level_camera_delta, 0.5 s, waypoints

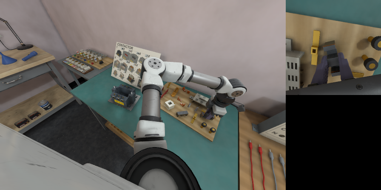R 393 506 303, 0 100 0, -31 0 -95, 22. Base. Head 20 47. Camera 550, 0 73 68, 100 0 0

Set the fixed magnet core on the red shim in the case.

R471441510500501500491 B500500500
